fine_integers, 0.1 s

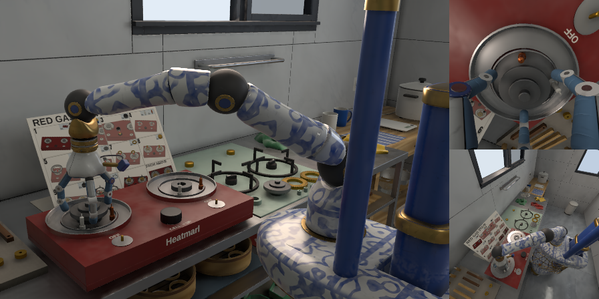R 473 440 100, 0 0 -100, -17 99 0, 100, tips 0 -58 146, 51 29 147, -50 29 147. Base. Camera -426 914 576, 66 -69 -31, -71 -70 4
47276,44012,9999,-2682,31278,-34,10009,0,-5789,14649,5061,2915,14659,-5016,2884,14676,0,0,0

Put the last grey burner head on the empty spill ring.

47252,43884,10141,-2680,31280,-37,10072,0,-5818,14648,5075,2937,14656,-5083,2915,14668,-6,-2,0
